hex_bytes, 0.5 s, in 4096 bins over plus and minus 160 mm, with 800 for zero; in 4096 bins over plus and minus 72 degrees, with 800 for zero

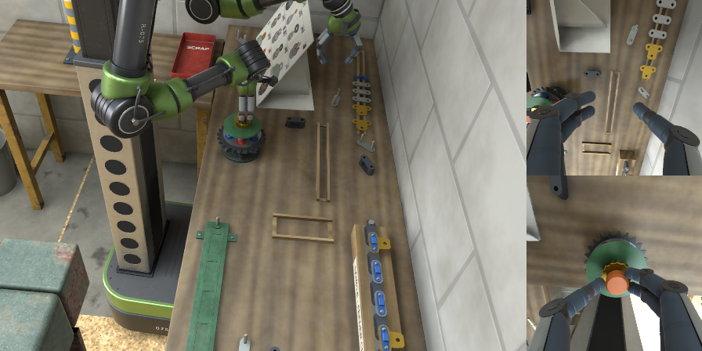R 19 933 1134, 0 100 1, 11 1 -99, 28, tips 0 -21 144, 12 23 146, -12 25 146. L 272 811 1250, 0 100 0, 100 0 -6, 52, tips 0 35 145, 12 -34 146, -12 -34 146. Base. Camera 1894, 6 72 69, 100 -8 0

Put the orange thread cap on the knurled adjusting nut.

7E06F47C4800800800C8E80080080080080080080080080080080080080080080095E800800800800800800800800800800800800
